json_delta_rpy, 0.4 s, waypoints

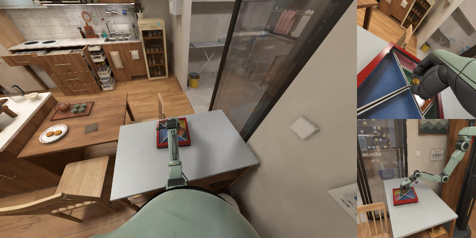R 711 188 79, 12 -1 -99, 98 18 12, 13, tips 19 38 148, 31 70 150, 7 70 149, -13 52 68. Base. Camera 110 16 848, 68 14 -72, 20 -98 0

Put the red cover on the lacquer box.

{"arm": {"position": {"x": 0.9, "y": -1.2, "z": -5.5}, "rotation": {"roll": 0.8, "pitch": 1.2, "yaw": 0.0}, "grip": 0.00, "thumb": {"thumb_x": 2.4, "thumb_y": 28.0, "thumb_z": -10.8}, "index": {"index_x": -2.8, "index_y": -15.0, "index_z": -5.9}, "middle": {"middle_x": 0.1, "middle_y": -12.8, "middle_z": -6.7}, "ring": {"ring_x": 0.0, "ring_y": 0.1, "ring_z": 0.0}}, "base": {"forward": -0.1, "left": 0.0, "turn_left": 0.0}}
